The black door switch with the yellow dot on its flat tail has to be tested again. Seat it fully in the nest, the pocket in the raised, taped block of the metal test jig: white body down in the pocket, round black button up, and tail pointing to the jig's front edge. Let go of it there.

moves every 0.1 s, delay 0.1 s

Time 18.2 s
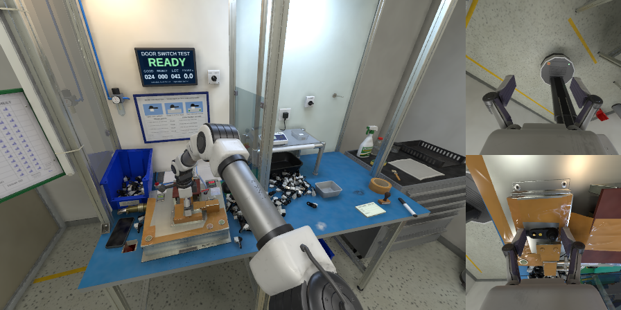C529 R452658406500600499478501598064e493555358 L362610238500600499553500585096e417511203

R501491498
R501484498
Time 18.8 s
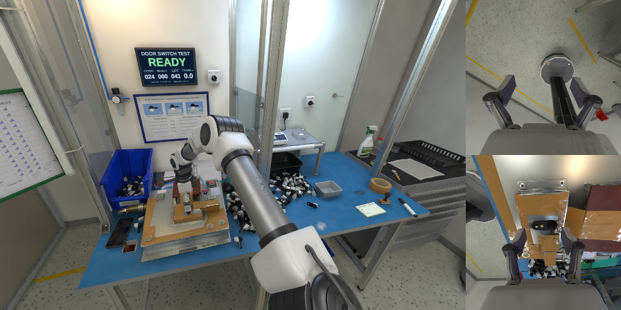C529 R453649405500600500479500598067e497548357 L362610238500600499553500585096e417511203

R514464480
R513474480
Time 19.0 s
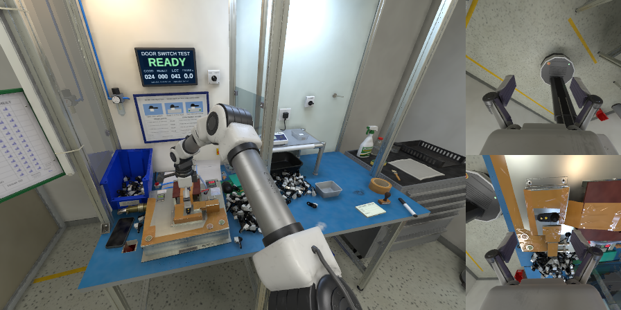C529 R454642403500600500478500598095e502542355 L362610238500600499553500585096e417511203

R511485483
R508491488
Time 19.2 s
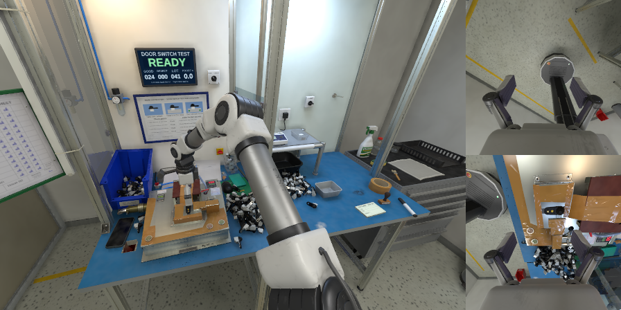C529 R457635398499600500478500598096e507536354 L362610238500600500553500585096e417511203

hold
R501498497
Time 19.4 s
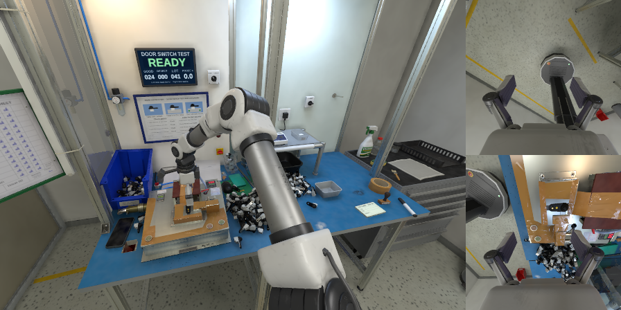C529 R459633396500600500478500598096e509534354 L362610238500600500553500585096e417511203

hold
hold
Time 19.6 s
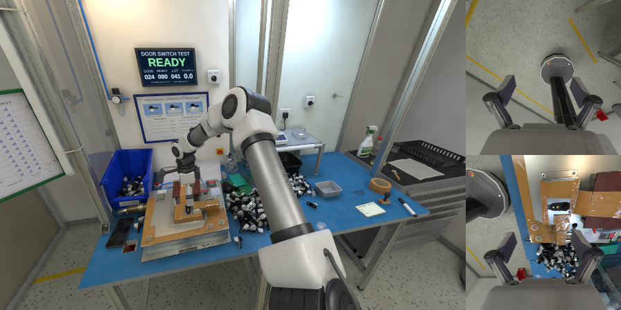C529 R459633396500600500479500598096e510534353 L362610238500600499553500585096e417511203

hold
hold
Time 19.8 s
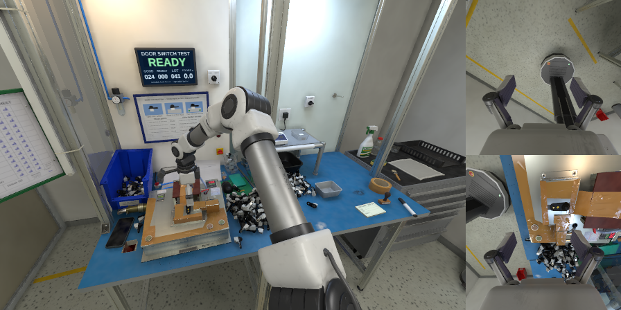C529 R459633395500600499479501598096e510534353 L362610238500600499553500585096e417511203

R501499498
hold
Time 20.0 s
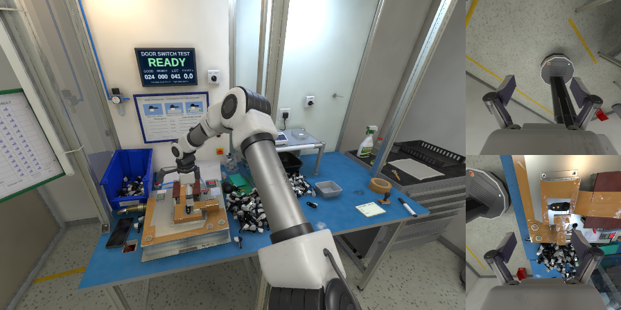C529 R459633395500600499479501598096e510534353 L362610238500600500553500585096e417511203

hold
hold
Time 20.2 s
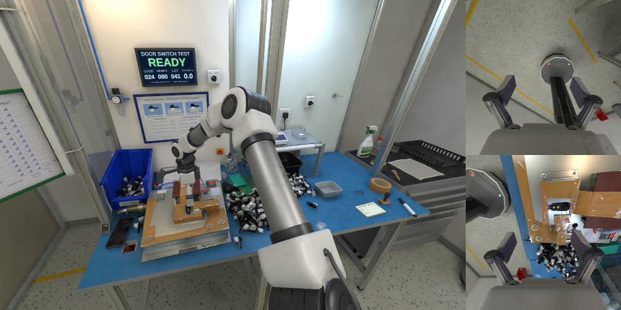C529 R459633395500600499479501598096e510534353 L362610238500600500553500585096e417511203

hold
hold
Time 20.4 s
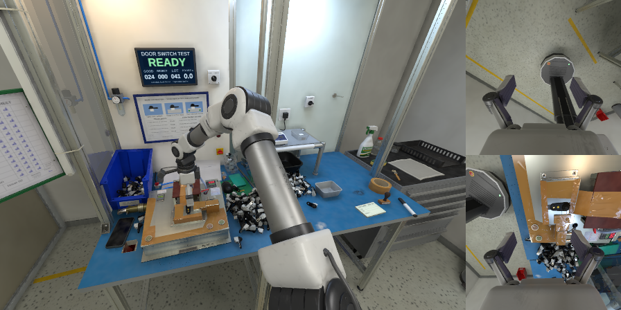C529 R459633395500600499479501598096e510534353 L362610238500600500553500585096e417511203

done
